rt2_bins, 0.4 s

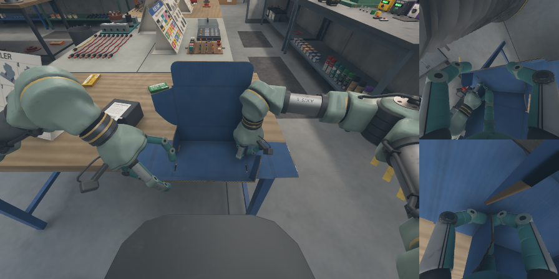R 502 -120 2, 4 2 -100, 2 100 2, 0, tips 0 -12 132, 4 3 131, -7 3 131. L 332 118 136, 0 -50 -87, 0 87 -50, 72, tips 0 45 147, 38 -22 147, -38 -22 146. Base. Head 0 46. Camera 104 2 490, 69 0 -72, 0 -100 0

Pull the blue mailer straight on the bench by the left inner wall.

0 128 128 124 153 128 128 247 128 128 128 128 128 128 128 128 128 124 61 110 128 128 126 124 128 128 128 128 128 128 128 128 128 128 128 128 128 128
